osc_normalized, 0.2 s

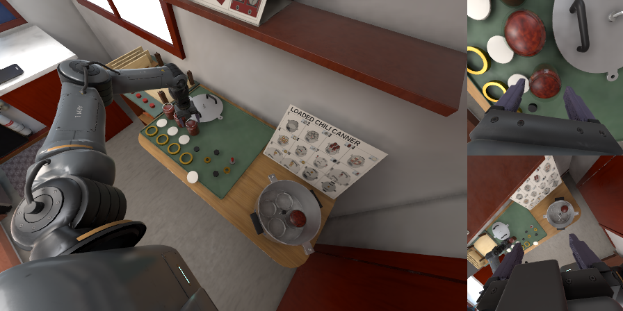R 450 -13 747, 16 11 -98, -31 -94 -16, 94. L 414 626 99, 0 0 -100, 93 -36 0, 78. Base. Head 47 63. Camera 203 46 792, 31 33 -89, 73 -68 0

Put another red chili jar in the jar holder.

[0.000, 0.000, 0.000, 0.000, 0.000, 0.000, -1.00, 0.001, -0.001, -0.043, 0.000, 0.000, 0.000, -0.65, 0.000, 0.000, 0.000, 0.000, 0.000]
